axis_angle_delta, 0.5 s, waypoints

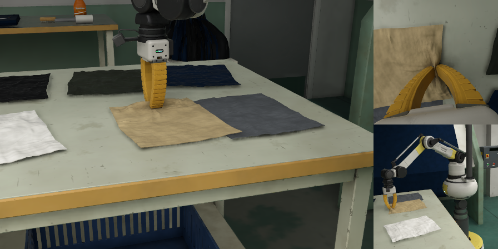R 669 351 854, 0 0 -100, 99 14 0, 3. Camera -356 584 1179, 90 -28 -34, -29 -96 0

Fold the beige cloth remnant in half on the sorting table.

position: -0.1 0.0 0.5; rotation: 0.11 -0.77 -0.63 1.6; gripper: 0.0
